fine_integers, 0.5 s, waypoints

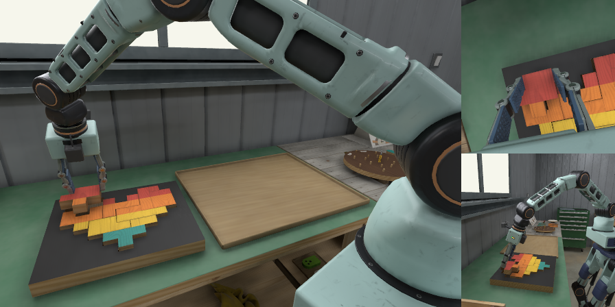R 691 249 92, 34 -9 -94, -28 -96 0, 58. Camera -15 362 438, 70 -60 -37, -64 -77 3
69082,24913,9195,30167,-4266,5431,5813

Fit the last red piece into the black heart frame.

69019,24581,8907,30169,-4279,5424,4843
